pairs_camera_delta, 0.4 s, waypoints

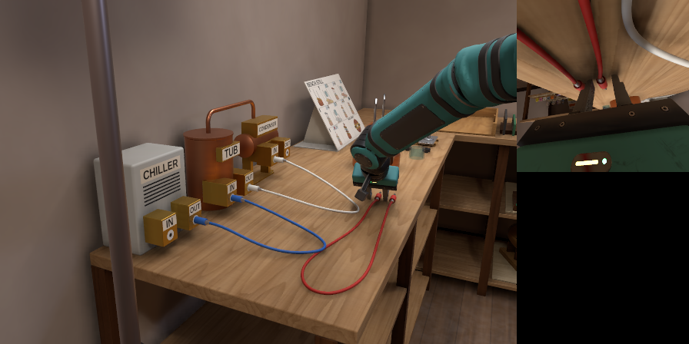R 328 65 1239, 26 55 79, -92 -11 37, 32. Camera 443, -1 -96 -29

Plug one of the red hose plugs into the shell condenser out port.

position x=+0 y=+0 z=+1 grip=-31
